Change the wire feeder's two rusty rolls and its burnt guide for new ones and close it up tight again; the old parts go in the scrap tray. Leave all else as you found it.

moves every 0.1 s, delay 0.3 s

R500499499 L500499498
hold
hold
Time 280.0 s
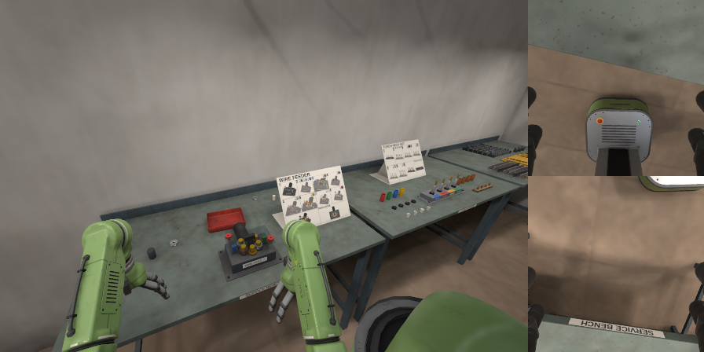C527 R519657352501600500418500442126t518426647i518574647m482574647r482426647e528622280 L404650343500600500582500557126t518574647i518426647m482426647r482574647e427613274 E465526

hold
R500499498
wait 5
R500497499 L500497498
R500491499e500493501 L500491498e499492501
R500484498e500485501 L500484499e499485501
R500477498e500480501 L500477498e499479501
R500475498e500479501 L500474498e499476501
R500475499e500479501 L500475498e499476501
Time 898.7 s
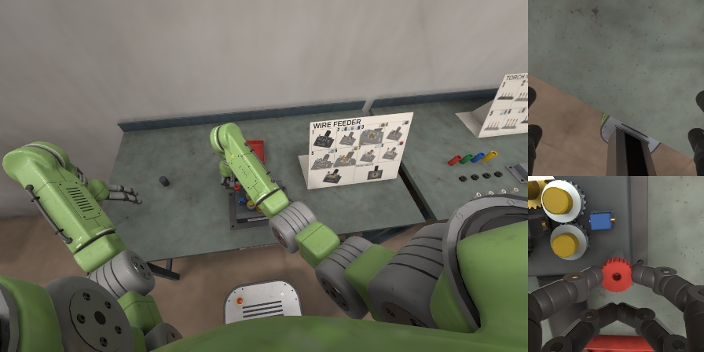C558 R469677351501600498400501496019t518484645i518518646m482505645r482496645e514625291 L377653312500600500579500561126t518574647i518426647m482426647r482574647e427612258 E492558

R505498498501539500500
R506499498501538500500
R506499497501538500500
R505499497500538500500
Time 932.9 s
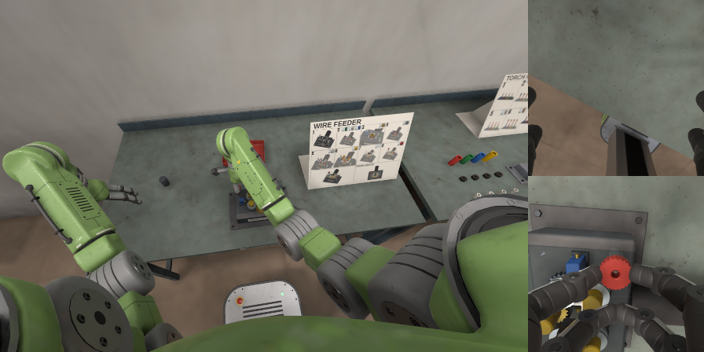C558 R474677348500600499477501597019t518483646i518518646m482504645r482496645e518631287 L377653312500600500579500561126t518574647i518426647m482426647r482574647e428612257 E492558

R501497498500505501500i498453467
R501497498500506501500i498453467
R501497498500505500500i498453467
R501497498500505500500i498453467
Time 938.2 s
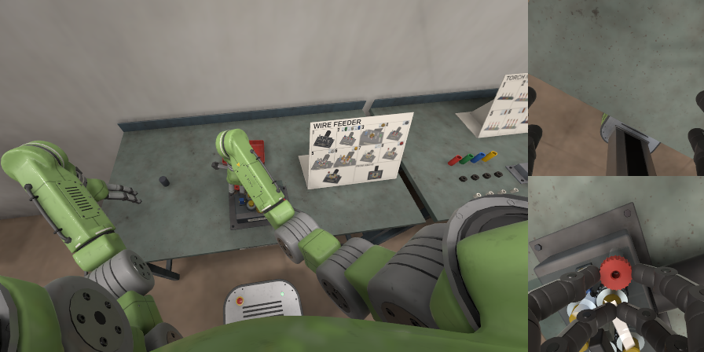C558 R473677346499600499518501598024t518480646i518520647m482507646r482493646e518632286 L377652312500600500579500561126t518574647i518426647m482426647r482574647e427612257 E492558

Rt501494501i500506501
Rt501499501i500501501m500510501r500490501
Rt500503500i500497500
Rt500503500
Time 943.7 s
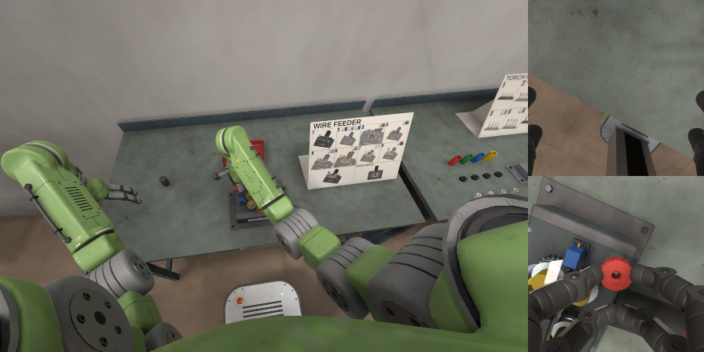C558 R473677349500600499447501585019t519483646i518518645m482504645r482495645e517630288 L377652312500600500579500561126t518574647i518426647m482426647r482574647e427612257 E492558

R501498499500505500500
R501498499500505501500
R501498499500505501500
R501498499500505500500
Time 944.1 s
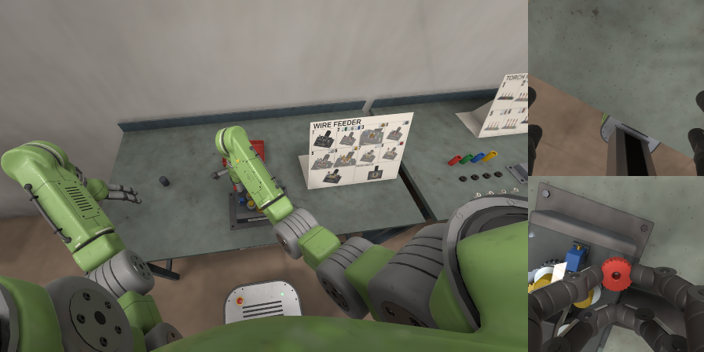C558 R473677349500600499453501588019t518483646i518518645m482504645r482495645e517630288 L377652312500600500579500561126t518574647i518426647m482426647r482574647e427612257 E492558

R501498499500504500500
hold
R501498499500502500500
R501498499500503500500
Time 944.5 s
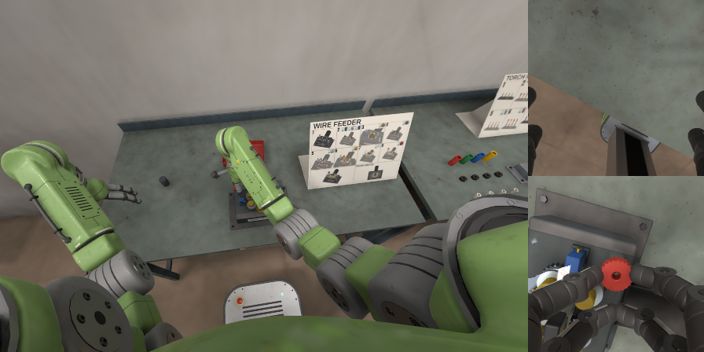C558 R473677348500600498458501591019t518483646i518518645m482504645r482495645e517630288 L377652312500600500579500561126t518574647i518426647m482426647r482574647e427612257 E492558

hold
R502498499500502501500
R502498499501504501500
R502498499500505500500
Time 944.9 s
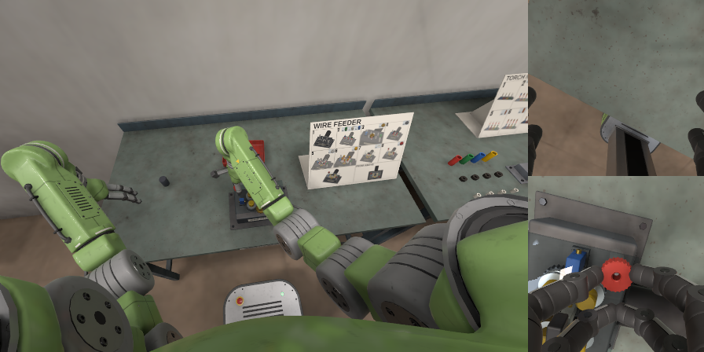C558 R473677348500600498461502592019t518483646i518518645m482504645r482495645e517630288 L377652312500600500579500561126t518574647i518426647m482426647r482574647e427612257 E492558

R502498499500505500500
R502498499500505500500
R502498499500505500500
R502498499500505500500
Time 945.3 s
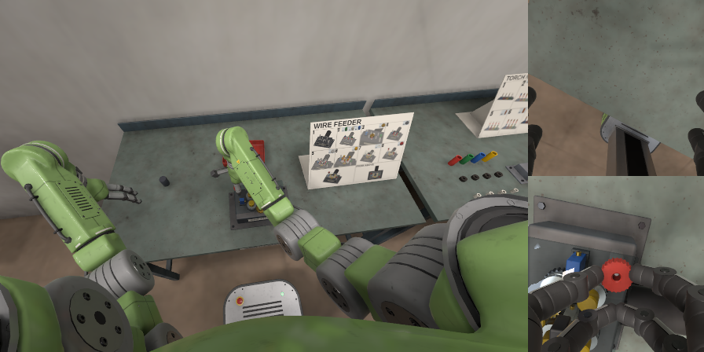C558 R473677348500600498465501594019t518483646i518518645m482504645r482495645e518631287 L377652312500600500579500561126t518574647i518426647m482426647r482574647e428612257 E492558

hold
hold
hold
hold
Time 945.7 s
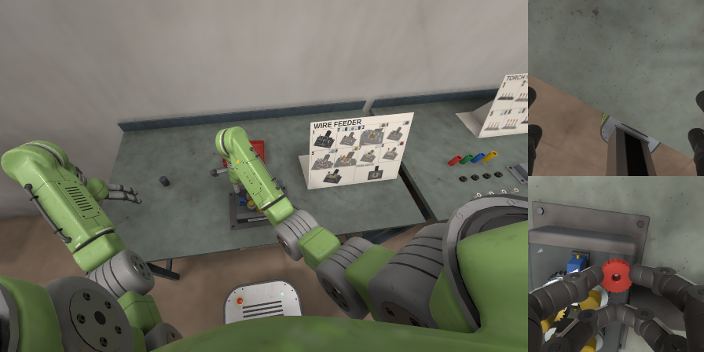C558 R473677348500600499471501596018t518484645i518518645m482504645r482495645e518631287 L377652312500600500579500561126t518574647i518426647m482426647r482574647e428612257 E492558

hold
R503499500
hold
hold
L502499499
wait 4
Ri499454468
Ri499454468
Ri499454468
Ri499454468
Ri499454468
Ri499454468
Ri499454468
Ri499454468
Ri498454468
Ri498454468
Ri498454468
Ri498454468
Ri498454468
Ri498454468
Ri498454468
Ri498454468
Ri498454468
Ri498454468
Ri498454468
Ri498454468
Ri498454468
Ri498454467
Ri498454467
Ri498454467
Ri498454468
Ri498454468
R503498500500502500500i498454467
R503498499500504500500i498453467
R503499499501506501500i498453467
R503499499501506501500i498453467
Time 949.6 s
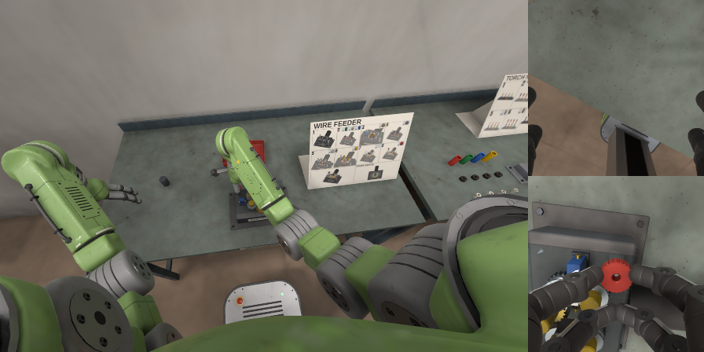C558 R473677348500600498471501596018t518483645i518518645m482504645r482495645e518631288 L378652312500600500579500561126t518574647i518426647m482426647r482574647e428612257 E492558

R503498499500505500500i498454468
R502498499500505500500i498454467
R503498499500506500500i498453467
R503498498500506500500i497454467
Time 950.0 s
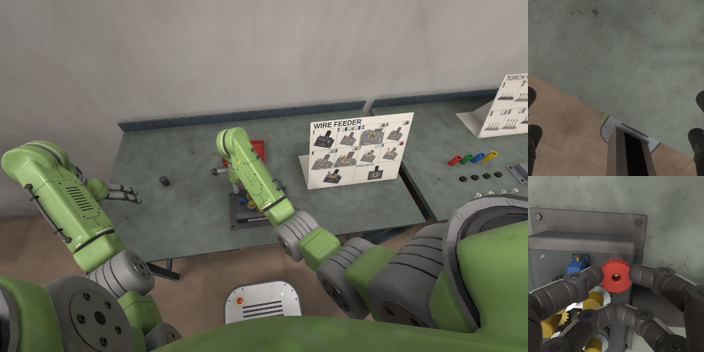C558 R473677348499600499478501597018t518483645i518518645m482504645r482495645e518631287 L378652312500600500579500561126t518574647i518426647m482426647r482574647e428612257 E492558

R503498499500506500500i497453467
R503499499500505500500i497453467
R503499499500505500500i497454467
R503499498500506500500i497454467
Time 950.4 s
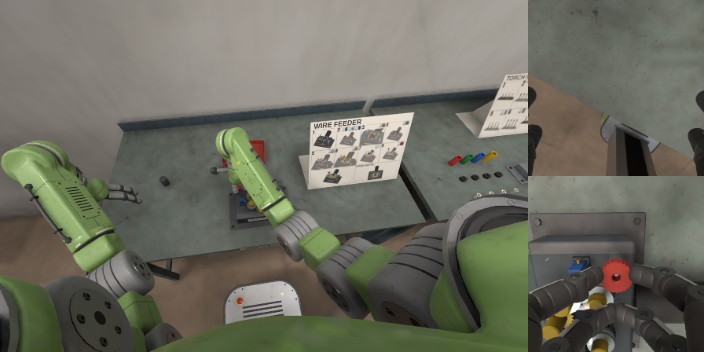C558 R473677347500600499485501599018t518484645i518518645m482504645r482495645e518631287 L378652312500600500579500561126t518574647i518426647m482426647r482574647e428612257 E492558

R503499498500506501500i497454467
R503499498500505501500i497453467
R503499498500504500500i497453467
Ri497453467
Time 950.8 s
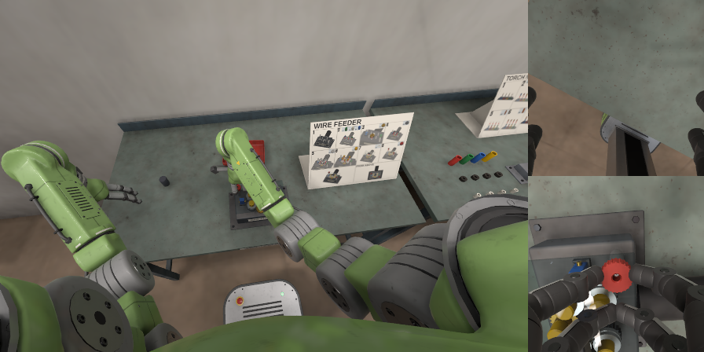C558 R473677347500600499492501600018t518484645i518518645m482504645r482495645e518631287 L378652312500600500579500561126t518574647i518426647m482426647r482574647e428612257 E492558

Ri497453467
Ri497453467
Ri497453467
Ri497453467
Ri497453467
Ri497453467
Ri497453467
Ri497453467
Ri497453467
Ri497453467
Ri497453467
Ri497453467
Ri497453467
Ri496453467
Ri496453467
Ri496453467
Ri496453467
Ri496453467
Ri496453467
R502499499500500500500i496453467 L502496499
Rt501533480i496453467
Ri496454467
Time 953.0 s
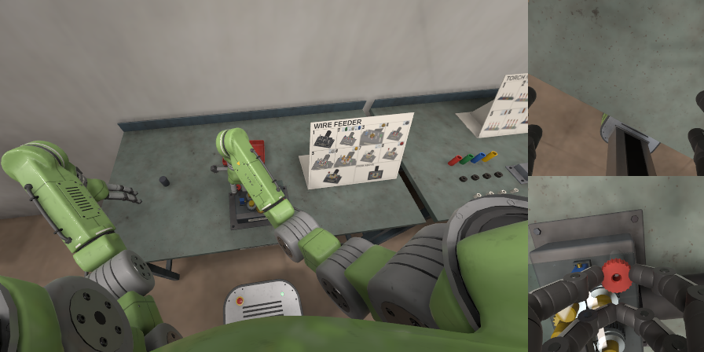C558 R473677347499600499495501600018t518484645i518518645m482504645r482495645e518632286 L378652312500600500579500561126t518574647i518426647m482426647r482574647e428612257 E492558

Ri496453467
Rt501523489i497466482m500469479r500531479
Rt500506498i499491497m500492496r500508496
Rt500499500i500501500m500501500r500499500
Rt500499500i500501500m500501500r500499500
Rt500499500i500501500m500501500r500499500
Rt500498500i500501500m500501500r500499500
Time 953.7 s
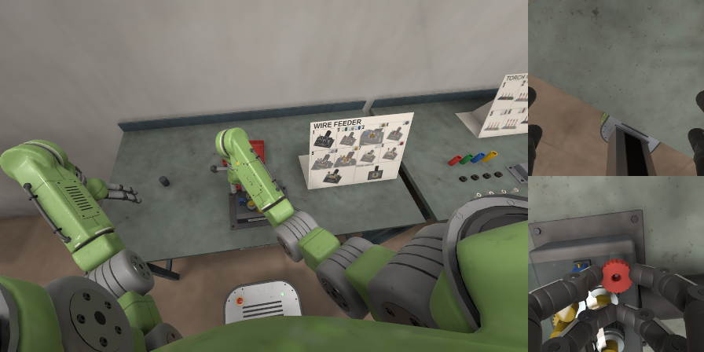C558 R473677347499600499495501600020t518483646i518518646m482505645r482495645e518631287 L377652312500600500579500561126t518574647i518426647m482426647r482574647e428611257 E492558

Rt500493500i500506500m500509500r500491500
Rt500488500i500512500m500519501r500481501
Rt500492500i500510500m500518501
Rt500497500i500504500
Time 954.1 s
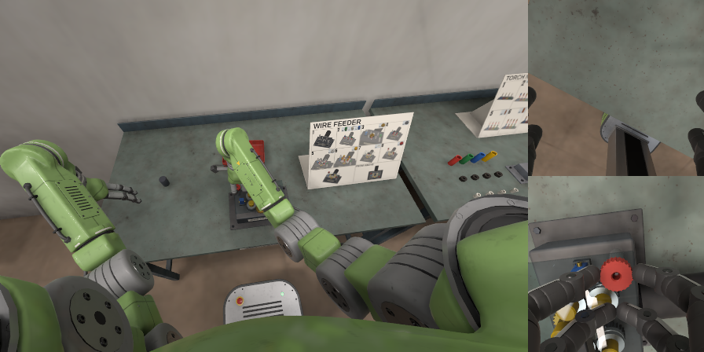C558 R473677347499600499495501600025t518480646i518521646m482507646r482492645e518631287 L377651312500600500579500561126t518574647i518426647m482426647r482574647e427611257 E492558

Rt500502500i500498500r500495500
Rm500502500
hold
Rm500501500r500499500
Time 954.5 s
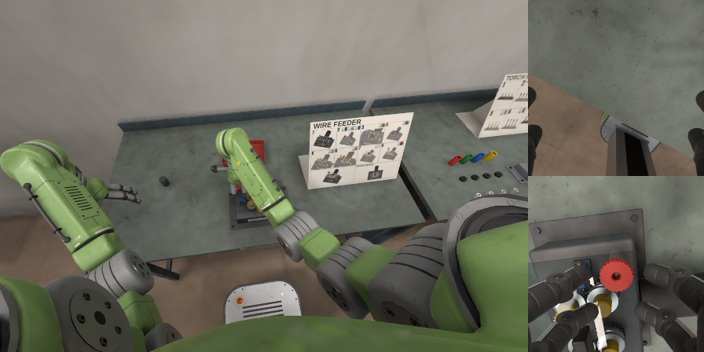C558 R473677347499600499495501600045t518470646i518531646m482525647r482475647e518631287 L377652312500600500579500561126t518574647i518426647m482426647r482574647e427611257 E492558

R501499499
R502497500
R502493500500501500500
R502488499
R501483499
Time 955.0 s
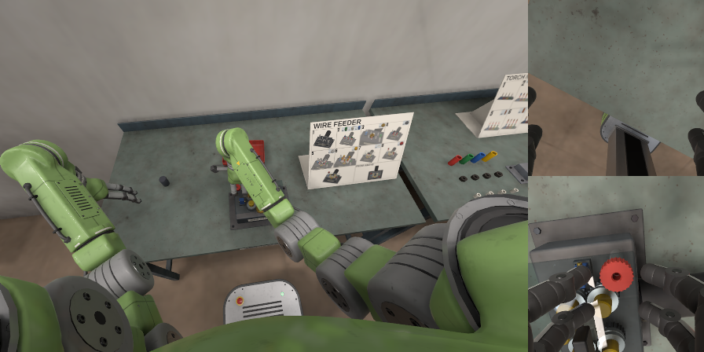C558 R473677347499600499495501600040t518472646i518528646m482527647r482473646e518631287 L377652312500600500579500561126t518574647i518426647m482426647r482574647e427611257 E492558

R501479500
R501479500
R501488500
R501496499500500500500
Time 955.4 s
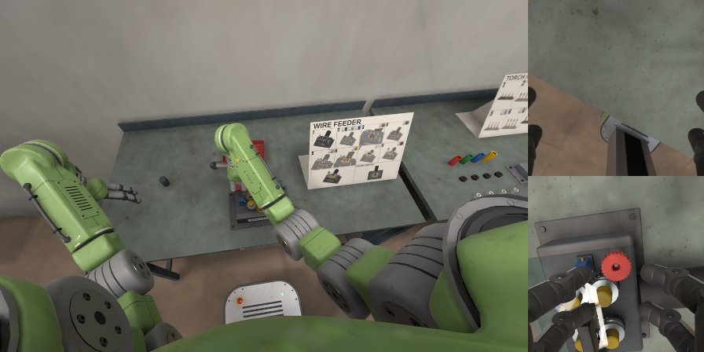C558 R473671347499600499496501600040t518472646i518528646m482528647r482473646e517630287 L377652312500600500579500561126t518574647i518426647m482426647r482574647e427611257 E492558

R502499499
hold
hold
R498500495500497500500t500498500i500501500m500502500r500498500e498504500
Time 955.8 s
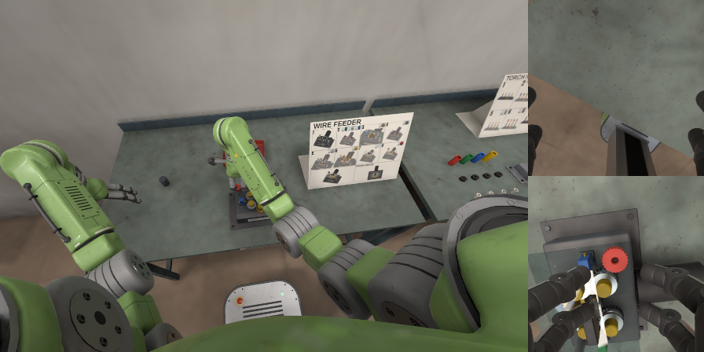C558 R473667347499600499496501600040t518472646i518528646m482528647r482473646e517628288 L377652312500600500579500561126t518574647i518426647m482426647r482574647e427611257 E492558

R494497491500493500500t500493500i500507500m500507500r500492500
R490492487500489500500t500488500i500512500m500513500r500487500
R487488484500486500500t500484500i500516500m500516500r500484500e496490493
R487488482500485500500t500483500i500518500m500518500r500482500 L501500498
